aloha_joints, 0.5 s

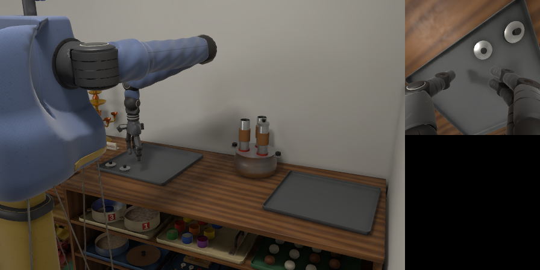R joints 91 11 -115 104 -65 -5 129, 645 77 98, 1 0 -100, 61 80 1, 74, tips 0 -49 176, 15 47 178, -15 48 178. Torso joints 814. Base. Camera -838 -1066 823, 84 43 -32, 46 -89 -1
[1.595, 0.195, -2.007, 1.808, -1.143, -0.089, 2.243, 0.48, 0.000, -0.049, 0.176, 0.015, 0.047, 0.178, -0.015, 0.048, 0.178, 0.814, 0.000, 0.000, 0.000]

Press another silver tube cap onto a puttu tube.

[1.517, 0.086, -2.028, 1.723, -1.118, -0.134, 2.273, 0.49, 0.000, -0.049, 0.177, 0.015, 0.047, 0.179, -0.015, 0.048, 0.178, 0.812, 0.000, 0.000, 0.000]
